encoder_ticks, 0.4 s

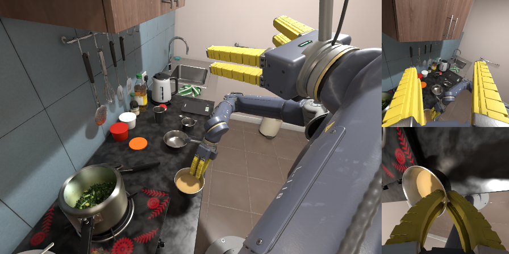R joints 58 43 -74 133 -145 91 -102, 437 -85 116, 15 40 -90, -32 -85 -43, 2. L joints 103 39 -39 141 -134 84 60, 387 36 703, 60 -80 -7, -74 -58 35, 110. Camera 401 407 782, 14 -77 -63, -96 -25 10
2707,2534,1211,3560,396,3085,893,2,3220,2487,1606,3654,525,3001,2728,110

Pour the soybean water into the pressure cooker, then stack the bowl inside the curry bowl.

2837,2474,1261,3565,460,3197,965,0,3220,2488,1606,3654,525,3001,2728,110
